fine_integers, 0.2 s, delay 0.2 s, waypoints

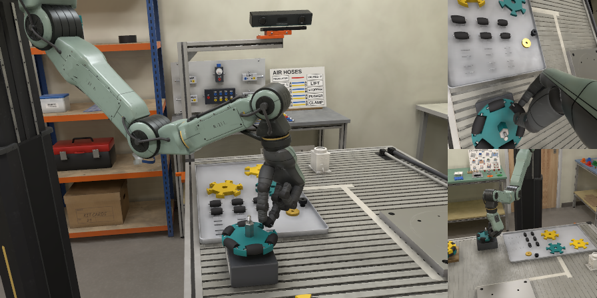R 664 -221 114, -24 -48 -85, 53 66 -53, 7, tips 19 37 148, 22 73 150, 8 54 76, -14 52 67. Base. Camera 687 -980 517, -15 94 -30, 99 14 -4
66418,-22145,11375,-9312,-27924,8428,674,1948,3749,14828,2178,7251,15040,829,5414,7612,-1374,5203,6739,0,0,0

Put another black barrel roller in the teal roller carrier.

66690,-22226,10359,-9670,-28088,8673,0,2047,4787,14565,2292,6144,14686,825,5337,7655,-1373,5212,6741,6,0,0
